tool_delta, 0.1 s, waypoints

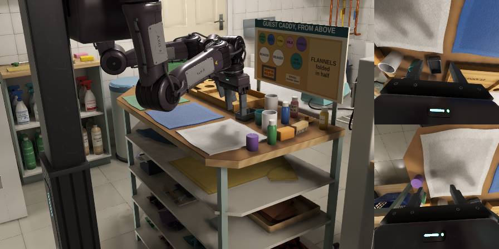R 145 405 1249, 7 100 4, -48 0 88, 67. L 137 419 1456, 26 96 14, -49 0 87, 68. Base. Camera 528, -1 34 94, 100 4 0

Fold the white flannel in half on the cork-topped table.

R469500504500499500489 L500497510500500500489 B500499500
